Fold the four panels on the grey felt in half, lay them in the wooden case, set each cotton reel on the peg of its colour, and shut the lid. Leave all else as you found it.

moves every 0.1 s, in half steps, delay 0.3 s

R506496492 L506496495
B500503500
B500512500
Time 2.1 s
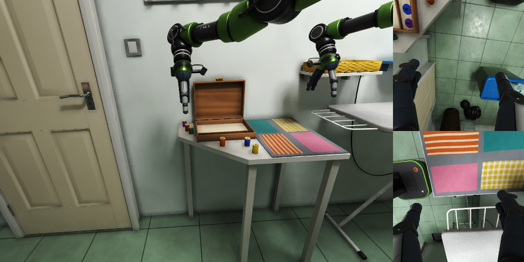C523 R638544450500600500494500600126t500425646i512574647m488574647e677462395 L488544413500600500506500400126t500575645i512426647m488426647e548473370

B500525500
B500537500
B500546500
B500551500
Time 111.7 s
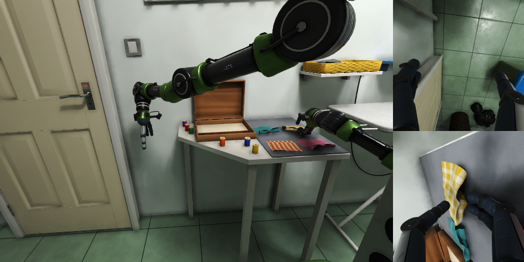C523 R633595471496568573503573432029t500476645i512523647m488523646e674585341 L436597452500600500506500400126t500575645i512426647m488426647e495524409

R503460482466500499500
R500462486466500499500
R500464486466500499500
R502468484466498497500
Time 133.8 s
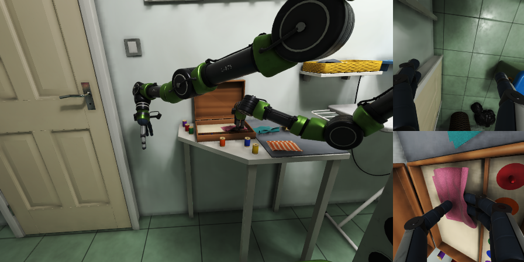C523 R554596485497586550504550414020t500481646i512518647m488518647e624567388 L436597452500600500506500400126t500575645i512426647m488426647e495524409

R505460481490500499500
R506454487484500500500
R509452493480500499500
R512450498476500498500
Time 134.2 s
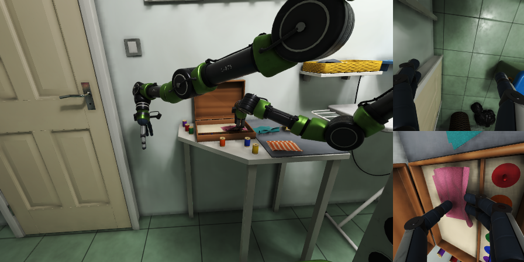C523 R554593483497587549504549413020t500481646i512518647m488518647e624568387 L436597452500600500506500400126t500575645i512426647m488426647e495524409

R516452500474500498500
R521454505474500498500
R527458512476500498500
R528462514478500499500
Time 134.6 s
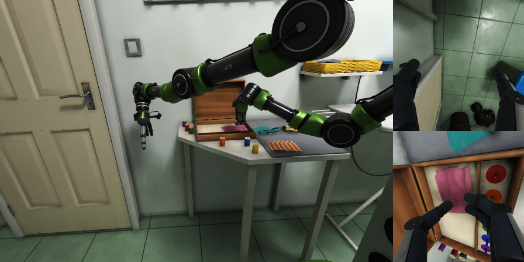C523 R555586481497591540504541409020t500481646i512518647m488518647e622565390 L436597452500600500506500400126t500575645i512426647m488426647e495524409

R526470514482500499500
R521478511486500500500
R513488506
R508492503496500499500
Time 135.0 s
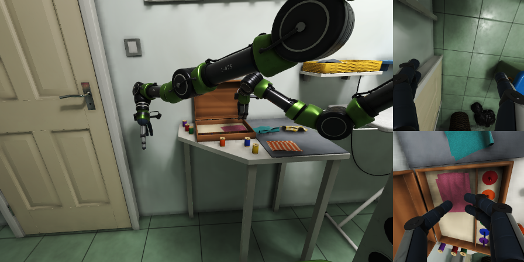C523 R558580483498596527504528404020t500481646i512518647m488518647e620561396 L436597452500600500506500400126t500575645i512426647m488426647e495524409

hold
hold
hold
R514498498498500500500t500496500i500504500m500504500
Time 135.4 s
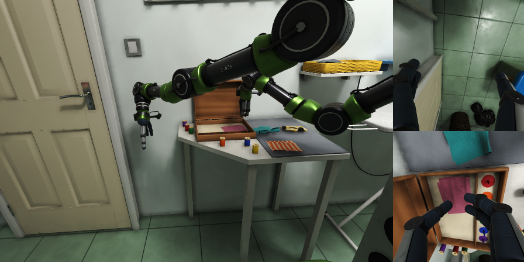C523 R561577484498598521504521402020t500481646i512518647m488518647e620559399 L436597452500600500506500400126t500575645i512426647m488426647e495524409

R529498498t500493500i500507500m500507500
R551500497496500499500
R571500498494500501500
R589498499492500501500
R602498497492502501500
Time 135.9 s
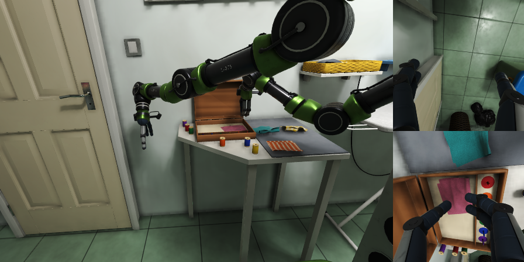C523 R561577484499598521505521402023t500479646i512519647m488520647e621559399 L436597452500600500506500400126t500575645i512426647m488426647e495524409

R608498496490502499500
R610498494490502499500
R612498492490502499500
R613498490490502499500
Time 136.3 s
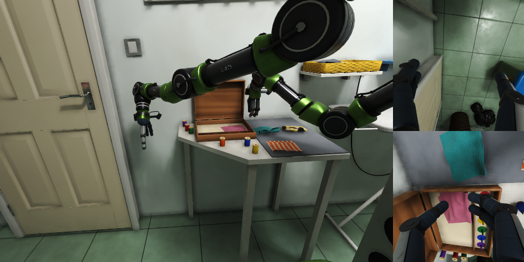C523 R574577484498599517504517402034t500474646i512525647m488525647e627564399 L436597452500600500506500400126t500575645i512426647m488426647e495524409

R613502490490502501500
R611506488490504501500
R609512486490504501500
R610516484492506499500
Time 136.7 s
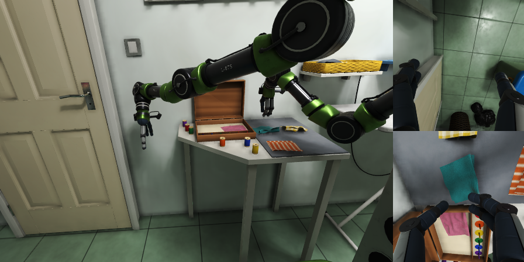C523 R592577483499599512503512401034t500474646i512525647m488525647e636568398 L436597452500600500506500400126t500575645i512426647m488426647e495524409

R608522481492506499500
R606526481492506499500
R598528480490506499500
R586526480492506499500
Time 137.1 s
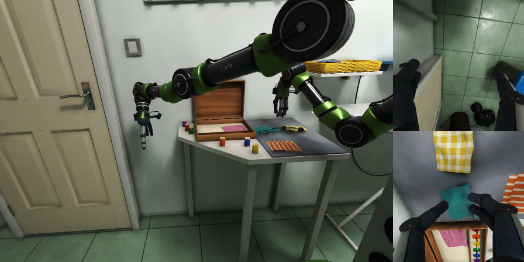C523 R610579481499600506501506400034t500474646i512525647m488525647e645572397 L436597452500600500506500400126t500575645i512426647m488426647e495524409

R569520484494506499500
R550516487496504499500
R531508492
hold
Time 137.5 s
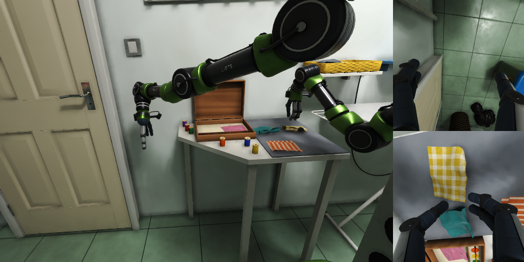C523 R626583478500600502498502400034t500474646i512525647m488525647e652576393 L436597452500600500506500400126t500575645i512426647m488426647e495524409

R507502497
hold
hold
hold
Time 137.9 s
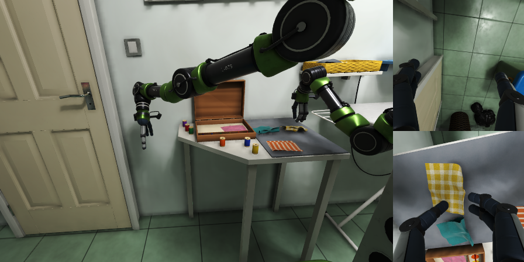C523 R632585477500600500496500400034t500474646i512525647m488525647e655577391 L436597452500600500506500400126t500575645i512426647m488426647e495524409

R505504497
R509512495500502500500
R513522492
R517528492500504500500
R515534492
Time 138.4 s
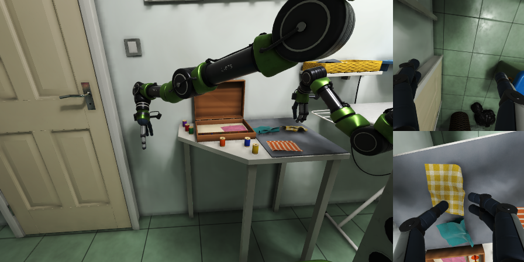C523 R632586477500600500496500400034t500474646i512525647m488525647e655577391 L436597452500600500506500400126t500575645i512426647m488426647e495524409

R515538492
R511540494
R509538495
R505534497
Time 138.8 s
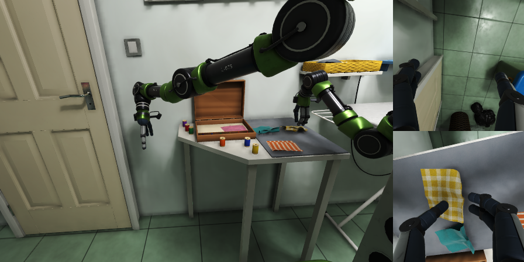C523 R634590476500600500494500400034t500474646i512525647m488525647e656579388 L436597452500600500506500400126t500575645i512426647m488426647e495524409

R505526497
R502516498
hold
hold
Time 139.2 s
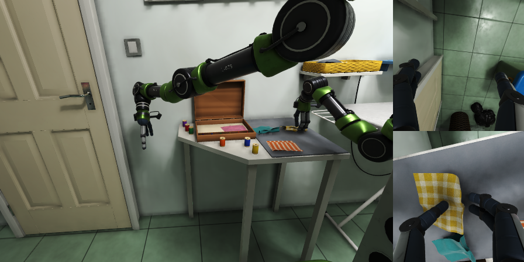C523 R635597475500600500494500400034t500474646i512525647m488525647e658580385 L436597452500600500506500400126t500575645i512426647m488426647e495524409

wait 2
Rt500506500i500495500m500495500
hold
Rt500506500i500495500m500495500
Rt500506500i500495500m500495500
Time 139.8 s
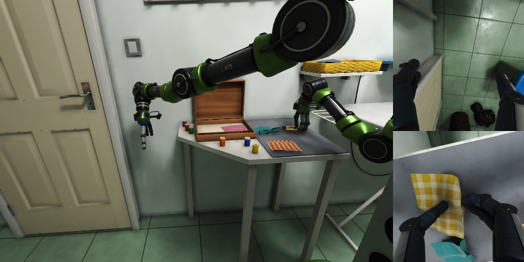C523 R636598475500600500494500400034t500474646i512525647m488525647e658581384 L436597452500600500506500400126t500575645i512426647m488426647e495524409

Rt500506500i500495500m500495500
Rt500506500i500495500m500495500
Rt500506500i500495500m500495500
Rt500506500i500495500m500495500
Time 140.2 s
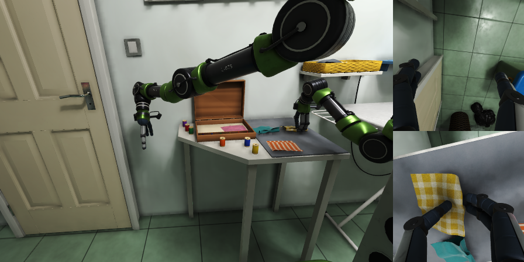C523 R636598475500600500494500400021t500481646i512519647m488520647e658581384 L436597452500600500506500400126t500575645i512426647m488426647e495524409

Rt500506500i500495500m500495500
Rt500506500i500495500m500495500
Rt500506500i500495500m500494500
Rt500506500i500494500m500494500
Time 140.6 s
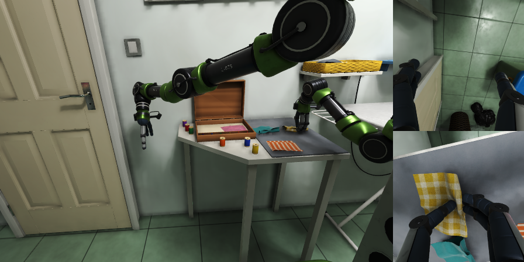C523 R636598475500600500494500400008t500488646i512513647m488514647e658581384 L436597452500600500506500400126t500575645i512426647m488426647e495524409

Rt500506499i500494499m500494499
Ri500493499m500493499
Rt500503499i500493499m500493499
Ri500493499m500492499
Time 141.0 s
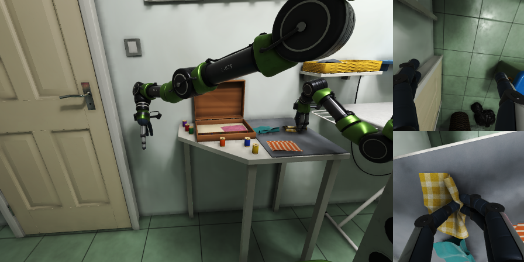C523 R636598475500600500494500400000t500494646i512509647m488508647e658581384 L436597452500600500506500400126t500575645i512426647m488426647e495524409

Rt500514493i500489495m500489495
Rt500526485i500481489m500481489
Rt500534477i500474484m500474484
Ri500475485
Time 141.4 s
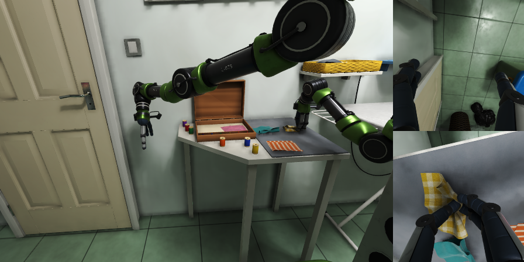C523 R636598475500600500494500400000t500493647i512506648m488507649e658581384 L436597452500600500506500400126t500575645i512426647m488426647e495524409

hold
hold
hold
hold
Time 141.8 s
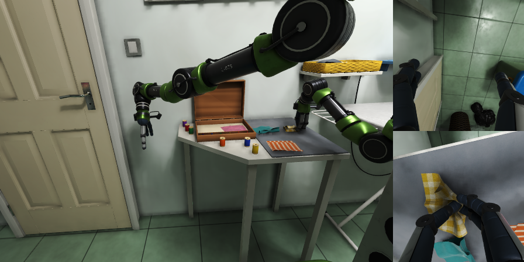C523 R636598475500600500494500400000t500495646i512505647m488506648e658581384 L436597452500600500506500400126t500575645i512426647m488426647e495524409

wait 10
R502492500
R502484502
R501470508
R500458512
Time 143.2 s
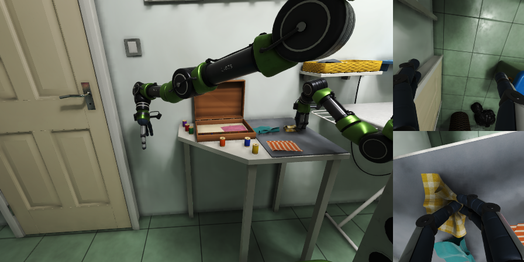C523 R636598475500600500494500400000t500495646i512505647m488506648e658581384 L436597452500600500506500400126t500575645i512426647m488426647e495524409

R498448516
R497442518
R495440519
R493438523502498500500
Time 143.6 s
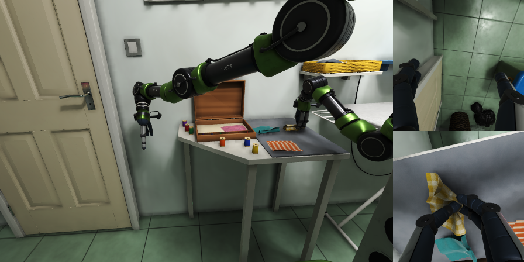C523 R635595476500600500494500400000t500495646i512505647m488506648e658580386 L436597452500600500506500400126t500575645i512426647m488426647e495524409

R490440525
R486442524504496501500
R482444524504494501500
R478444523504492501500
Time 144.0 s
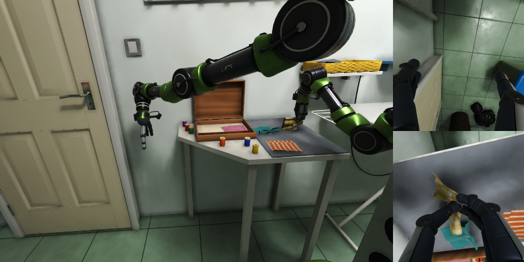C523 R635585480500600500494500400000t500495646i512505647m488506648e656577393 L436597452500600500506500400126t500575645i512426647m488426647e495524409

R472446522506492501500t500532479
R467450521506492501500
R461458517506494501500
R460466512506494501500
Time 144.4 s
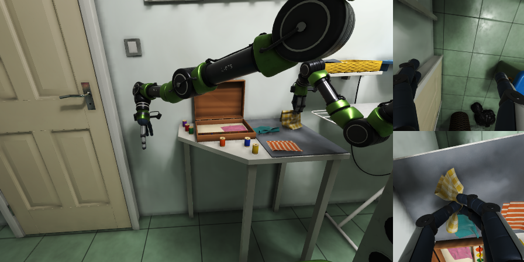C523 R632576484500600502497502400000t500495646i512505647m488506648e653573400 L436597452500600500506500400126t500575645i512426647m488426647e495524409

R465476507506496501500
R473482504
R484488500504498501500
hold
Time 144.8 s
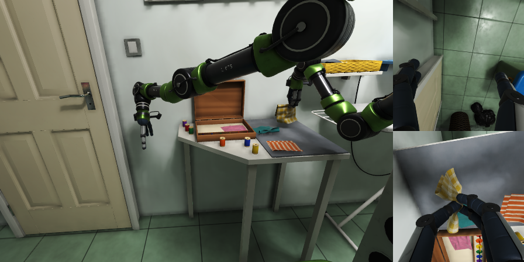C523 R626569487500600505501505400000t500495646i512505647m488506648e649569404 L436597452500600500506500400126t500575645i512426647m488426647e495524409

hold
R502500498500500500500
hold
hold
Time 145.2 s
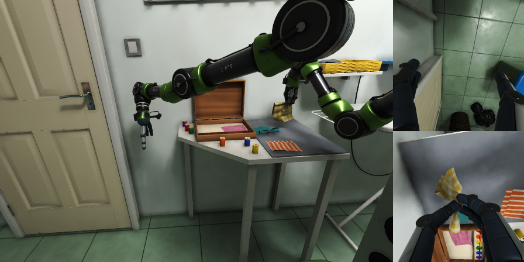C523 R622567488499600507503507400000t500495646i512505647m488506648e647568405 L436597452500600500506500400126t500575645i512426647m488426647e495524409

R502498498
hold
R505498497
R507498493
R510498489498500500500
R514498484
R517500478498502500500
R522502473496502499500
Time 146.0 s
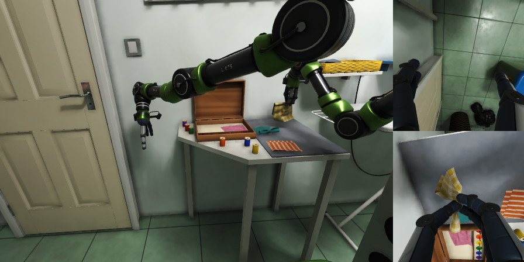C523 R622567488499600507503507400000t500495646i512505647m488506648e647568405 L436597452500600500506500400126t500575645i512426647m488426647e495524409

R525502467496502499500
R530504464494502499500
R532508458492504499500
R532512458490504499500
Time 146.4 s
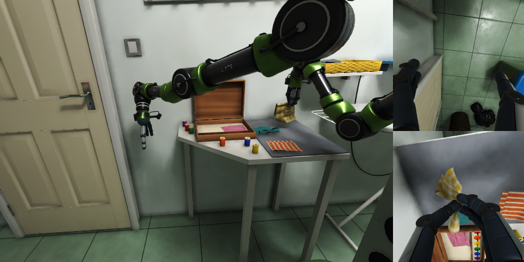C523 R624567485500600506502506400000t500495646i512505647m488506648e649569403 L436597452500600500506500400126t500575645i512426647m488426647e495524409

R530518460490504501500
R525530465490504501500
R518538472490504501500
R513546482488504498500
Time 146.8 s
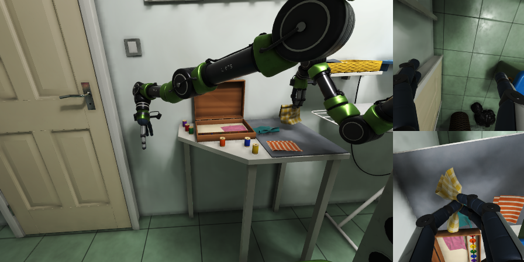C523 R629568479500600502500502400000t500495646i512505647m488506648e651572401 L436597452500600500506500400126t500575645i512426647m488426647e495524409

R507550493488502498500
R503548507486502498500
R501546518484500500500
R502542531482500499500
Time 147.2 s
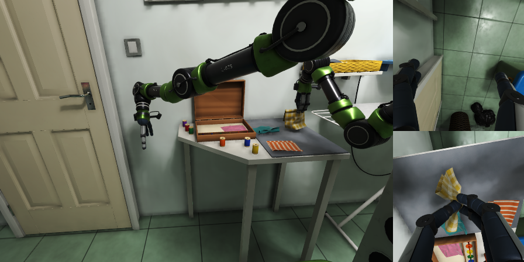C523 R632574474500600496498496400000t500495646i512505647m488506648e653574397 L436597452500600500506500400126t500575645i512426647m488426647e495524409

R501538536482500499500
R500536538480500499500
R498536540478500499500
R498534542478500499500
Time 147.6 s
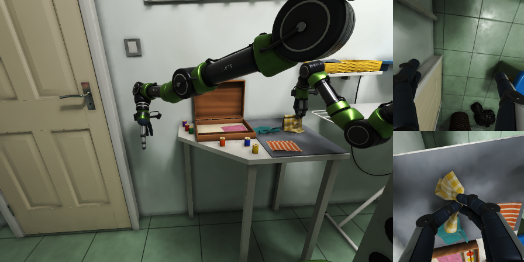C523 R632582476501599487498488401000t500495646i512505647m488506648e653573398 L436597452500600500506500400126t500575645i512426647m488426647e495524409

R500532544478500499500
R500530544478500499500
R499528546476500498500
R499524548478500499500
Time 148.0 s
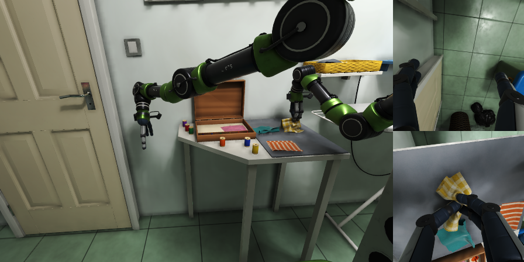C523 R632588483502597475497475403000t500495646i512505647m488506648e652569406 L436597452500600500506500400126t500575645i512426647m488426647e495524409

R499522546480500499500
R500518544482500499500
R500514540484500500500
R499510534488500500500
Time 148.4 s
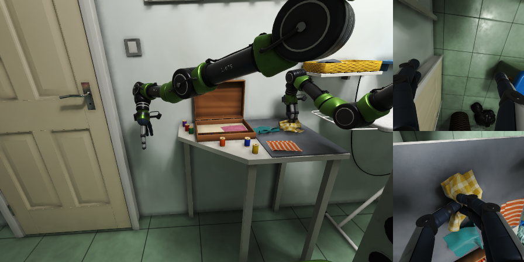C523 R631593490503593462497462407000t500495646i512505647m488506648e651561415 L436597452500600500506500400126t500575645i512426647m488426647e495524409

R500508528490500501500
R499506520
R500502514496500499500
R501500506498500500500
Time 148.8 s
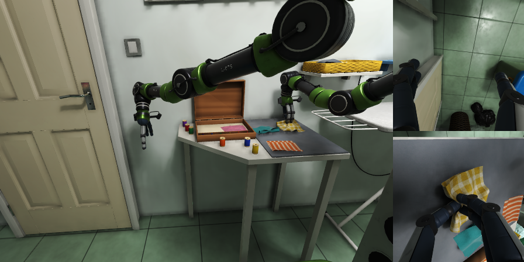C523 R631596497504588453497453412000t500495646i512505647m488506648e650551425 L436597452500600500506500400126t500575645i512426647m488426647e495524409

hold
hold
hold
Rt500531479
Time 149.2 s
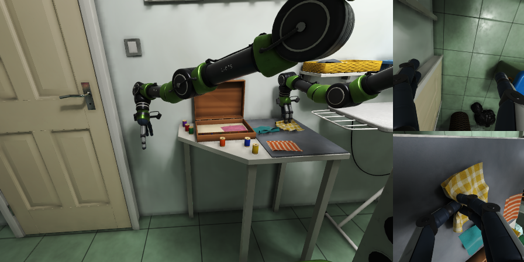C523 R631596500504587450497450413000t500495646i512505647m488506648e649545429 L436597452500600500506500400126t500575645i512426647m488426647e495524409

Rt500527482i500479488m500478487
Rt500510492i500493495m500492494
Rt500492498i500508499m500507498
Rt500486500i500513500m500512500
Rt500484501i500515501m500514501
Rt500490501i500509501m500509501
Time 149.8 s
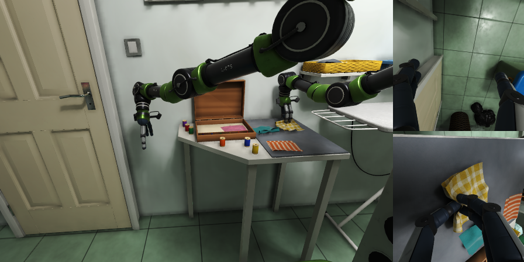C523 R631596501504586450497450413000t500495645i512505646m488506646e649545429 L436597452500600500506500400126t500575645i512426647m488426647e495524409

Rt500497500m500503500
Ri500501500
Ri500499500m500499500
hold
